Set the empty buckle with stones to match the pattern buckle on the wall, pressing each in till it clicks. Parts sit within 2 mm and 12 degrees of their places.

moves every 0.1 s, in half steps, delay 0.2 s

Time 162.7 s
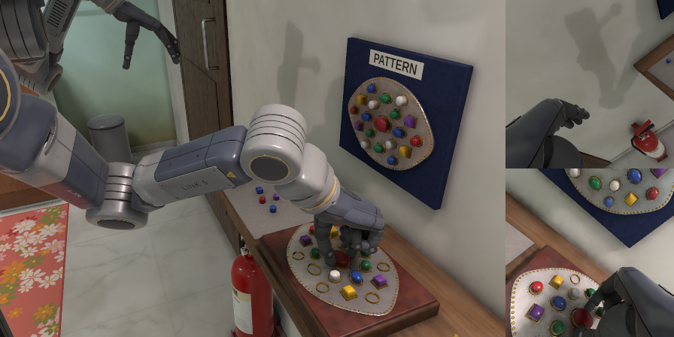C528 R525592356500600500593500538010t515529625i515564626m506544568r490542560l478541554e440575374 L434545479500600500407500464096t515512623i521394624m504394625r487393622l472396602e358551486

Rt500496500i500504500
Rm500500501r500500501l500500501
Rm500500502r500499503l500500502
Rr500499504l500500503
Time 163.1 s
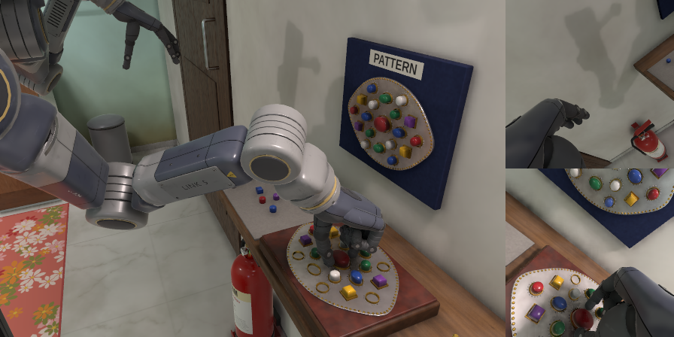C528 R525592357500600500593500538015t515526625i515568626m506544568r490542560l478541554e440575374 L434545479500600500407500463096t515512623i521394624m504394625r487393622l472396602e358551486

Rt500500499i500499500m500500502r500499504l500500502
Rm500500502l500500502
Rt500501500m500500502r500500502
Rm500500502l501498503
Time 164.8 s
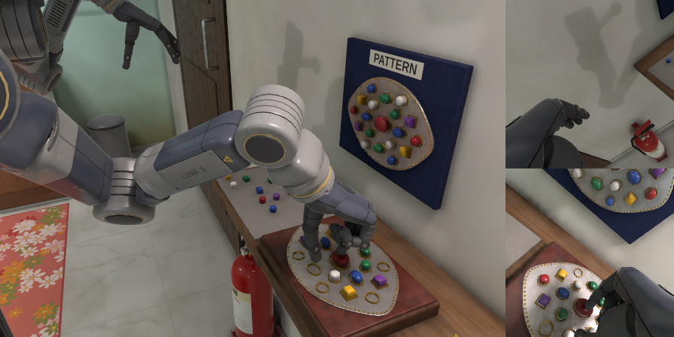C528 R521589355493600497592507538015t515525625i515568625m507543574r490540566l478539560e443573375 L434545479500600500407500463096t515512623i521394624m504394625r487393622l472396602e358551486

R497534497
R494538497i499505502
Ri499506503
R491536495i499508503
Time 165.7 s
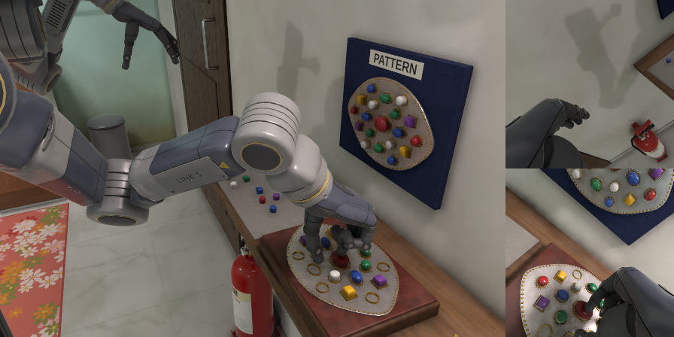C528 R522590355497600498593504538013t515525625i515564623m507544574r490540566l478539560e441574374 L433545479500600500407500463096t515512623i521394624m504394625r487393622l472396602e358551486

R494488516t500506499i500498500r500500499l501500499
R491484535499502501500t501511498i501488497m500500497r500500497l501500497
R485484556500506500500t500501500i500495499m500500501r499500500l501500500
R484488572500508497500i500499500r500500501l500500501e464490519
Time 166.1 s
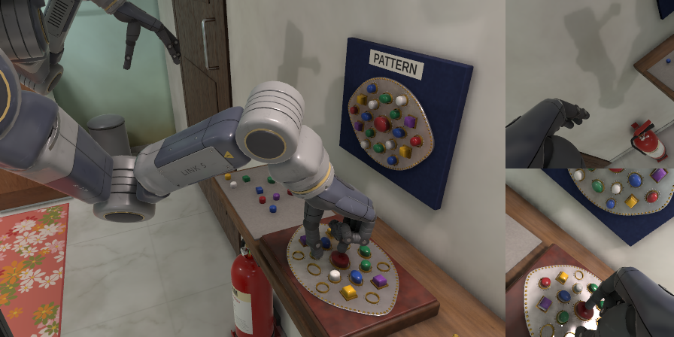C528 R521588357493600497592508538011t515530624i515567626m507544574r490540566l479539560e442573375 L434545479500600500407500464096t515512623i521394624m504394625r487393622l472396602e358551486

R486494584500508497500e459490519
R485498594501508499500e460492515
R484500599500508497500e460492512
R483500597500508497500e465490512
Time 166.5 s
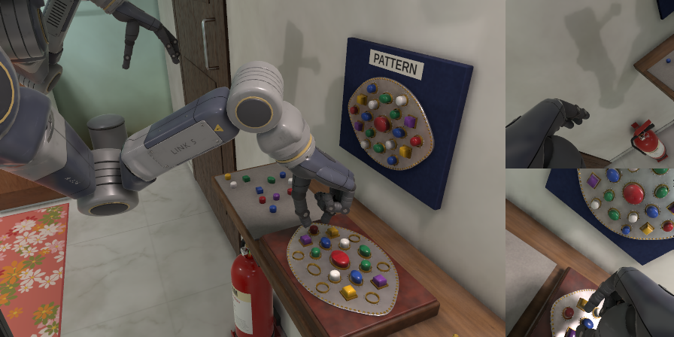C528 R518586373494600498594507532008t515530624i515563626m507543574r490540566l479539560e434572379 L434545479500600500407500463096t515512623i521394624m504394625r487393622l472396602e358551486

R483500597500508497500e472488513
R484502596500508497500e480486514
R486502597503508497500e484484515
R484504599503508497500e488482516
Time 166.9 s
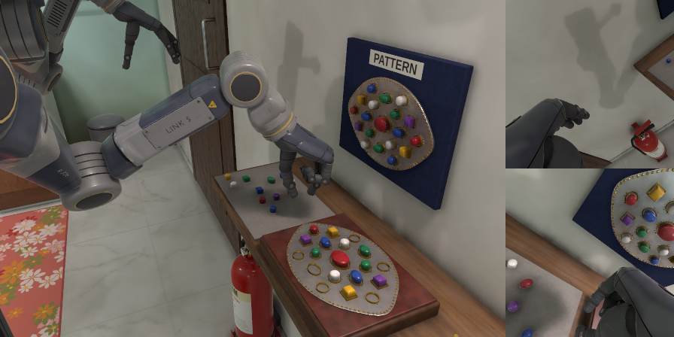C528 R515586395495600498596505526009t515530625i515564626m507543575r490540566l479539560e425570381 L434545479500600500407500463096t515512623i521394624m504394625r487393622l472396602e358551486

R483506597500506497500e491480516
R483508594500506497500e498480517
R484512590503508497500e502480515
R488516583501508496500
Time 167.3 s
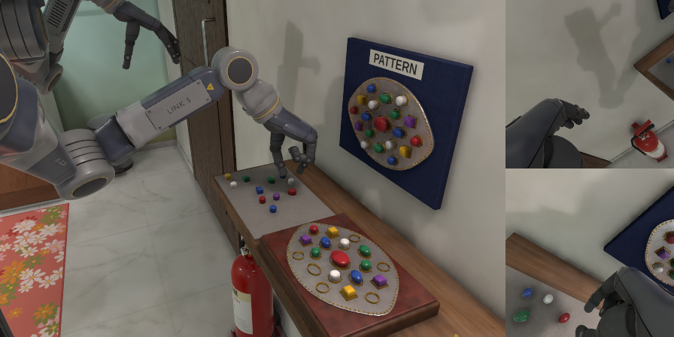C528 R512587416497600498598503521009t515530625i515564626m507543575r490540566l479539560e421566385 L434545479500600500407500463096t515512623i521394624m504394625r487393622l472396602e358551486

R490522566501508496500
R491528546503508497500
R493528526501506499500
R495524509501506499500
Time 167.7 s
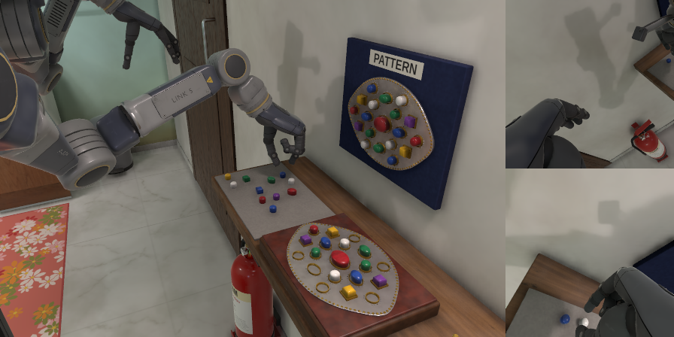C528 R510591433499600499599501514009t515530625i515564626m507543575r490540566l479539560e421563387 L434545479500600500407500463096t515512623i521394624m504394625r487393622l472396602e358551486

R497514500
hold
hold
hold
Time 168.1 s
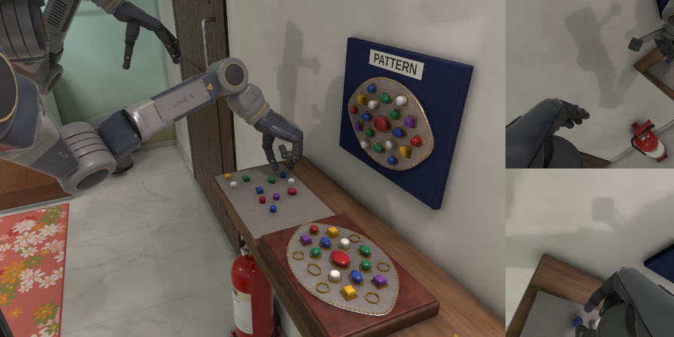C528 R510595435500600500599500511009t515530625i515564626m507543575r490540566l479539560e421564387 L434545479500600500407500464096t515512623i521394624m504394625r487393622l472396602e358551486

R497512500
R497522500
R497520500
R499514501
hold
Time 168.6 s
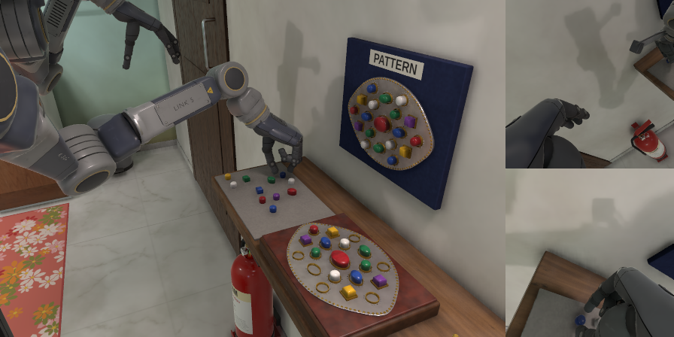C528 R510598435500600500599500511009t515530625i515564626m507543575r490540566l479539560e421565386 L434545479500600500407500463096t515512623i521394624m504394625r487393622l472396602e358551486

R497502500
Rt500505500i500495500
Rt500506500
Ri500494500
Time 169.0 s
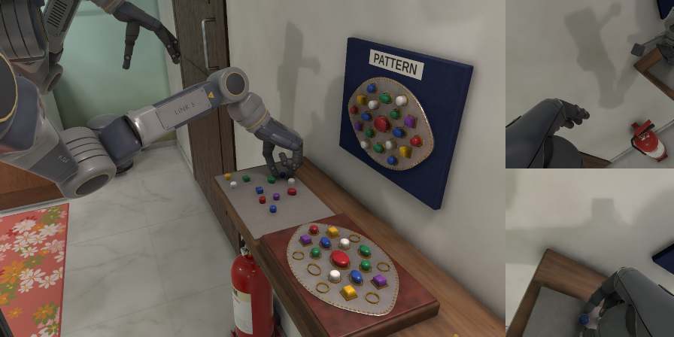C528 R510600435500600500599500511009t515530625i515563626m507543575r490540566l479539560e421565385 L434545479500600500407500463096t515512623i521394624m504394625r487393622l472396602e358551486

Rt500501499i500498499
Rt500505498i501494498m500500499r500500499l500500499
Rt501507498i502492497m500500497r500500497l500500497
Ri501493498l501500497
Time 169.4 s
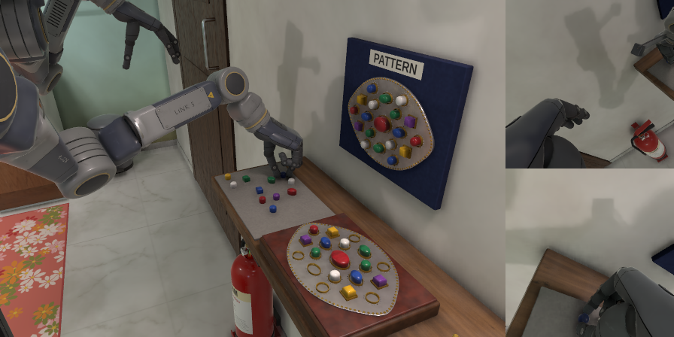C528 R510599435500600500599500511003t515533625i516560626m507544575r490540566l479539560e421565385 L434545479500600500407500463096t515512623i521394624m504394625r487393622l472396602e358551486

R497488500m500500497r500500497
R499476499m500500497r500500497l501501497
R501464490499502499500m500500497
R506456476m500500497r500500497e504484514
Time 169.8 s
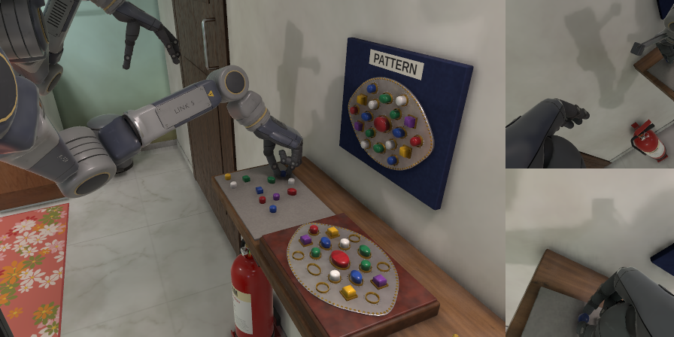C528 R510598435500600500599500511002t515534624i516559625m507544571r490540563l479539557e421565385 L434545479500600500407500463096t515512623i521394624m504394625r487393622l472396602e358551486

R514458454500502500500m500500497r500500497l500500498
R523468435500502500500
R528478421m500500497r499501498l500501498
R529484416500502500500
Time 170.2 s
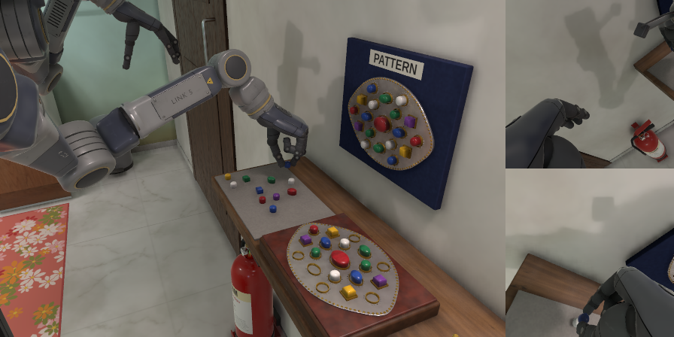C528 R512590429500600500600500510002t515534624i516559625m507544568r491540560l479540554e421563387 L434545479500600500407500464096t515512623i521394624m504394625r487393622l472396602e358551486

R529490413500504500500e520506496
R529492413e522504496
R530496412499504499500m500501499r500501499e529506494
R531498412e532506494
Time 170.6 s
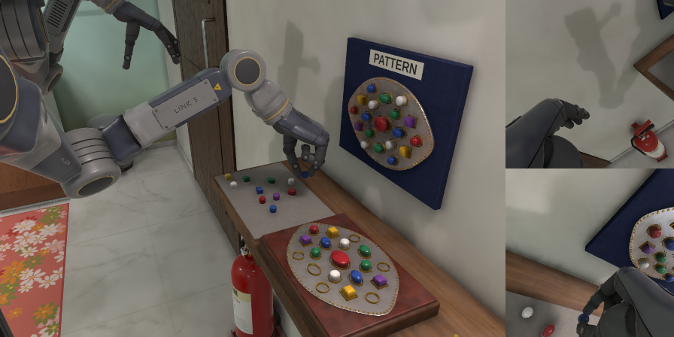C528 R519586408500600500600500508002t515534624i516559625m507544565r490541558l479541552e423566385 L434545479500600500407500464096t515512623i521394624m504394625r487393622l472396602e358551486

R529500413500502500500
R531502415500502500500
R528504418
R524504425500504500500
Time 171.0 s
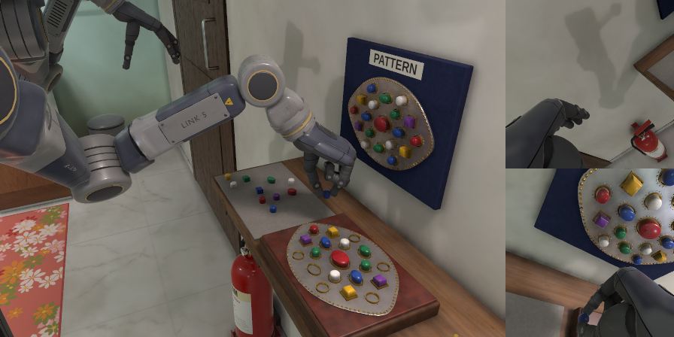C528 R526586391500600500600500506002t515534624i516559625m507545564r490542557l479541552e429568383 L434545479500600500407500464096t515512623i521394624m504394625r487393622l472396602e358551486

R521506438
R517510451499502499500e527498494
R510514468499502499500
R503516484
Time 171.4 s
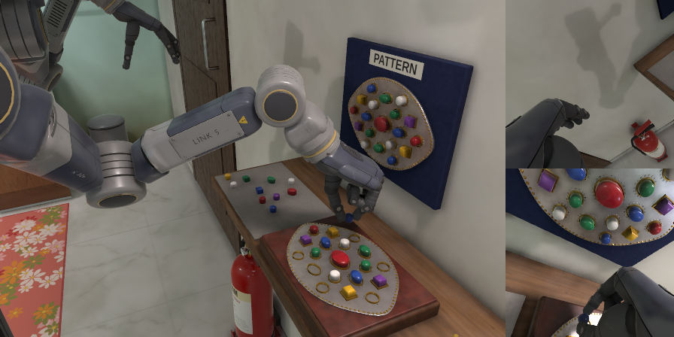C528 R532587375500600500600500504002t515534624i516559625m507545564r490542557l479541552e436569381 L434545479500600500407500464096t515512623i521394624m504394625r487393622l472396602e358551486

R500510494500502500500
R497502500
hold
hold
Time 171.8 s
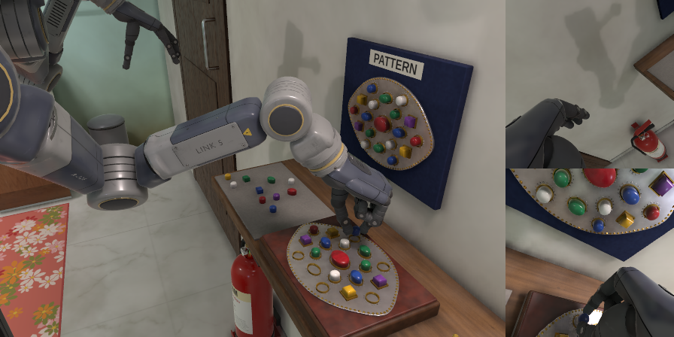C528 R534590370500600500600500503002t515534624i516559625m507545564r490542557l479541552e438570380 L434545479500600500407500463096t515512623i521394624m504394625r487393622l472396602e358551486

R497504500
R497510500
R497512500
R496510502t500505499i501495499
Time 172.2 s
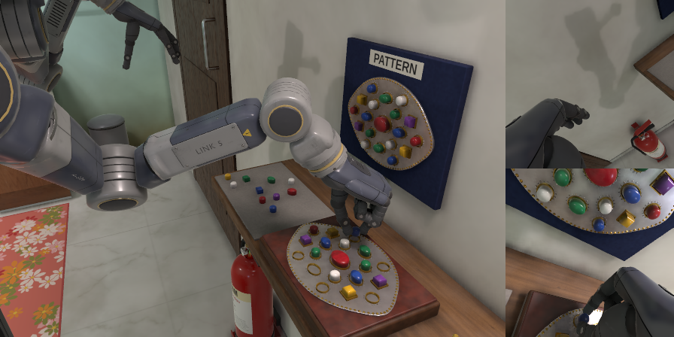C528 R534591370500600500600500502002t515534624i516559625m507545564r490542557l479541552e437570380 L434545479500600500407500463096t515512623i521394624m504394625r487393622l472396602e358551486

R496504502t500502500i500498500
Rt500499500i500501500
Rt500498500i500502500
Rt500496500i500503500
